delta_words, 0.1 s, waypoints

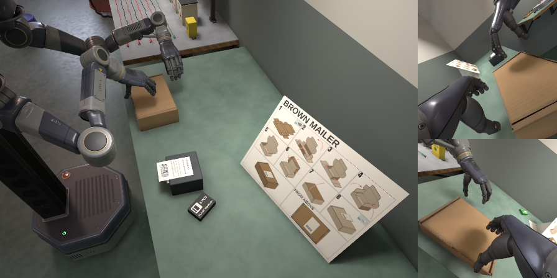R -278 698 820, -6 99 9, 90 2 44, 81, tips 15 -2 124, 21 93 126, 4 95 126, -13 95 122, -27 94 108. L -172 736 986, 12 94 -32, -34 35 88, 77, tips 15 -1 124, 21 -93 126, 4 -93 125, -13 -94 121, -28 -93 107. Base. Camera 838, 0 77 64, 100 0 0

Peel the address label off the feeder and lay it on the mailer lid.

R right 2 up 1 near 10 tipaway 0 close 14t500505500i500489500m500488500r500488500l500489502 L left 3 up 6 away 4 tipaway 0 open 2t500501500i500499500m500499500r500500500l500501500 B500501500
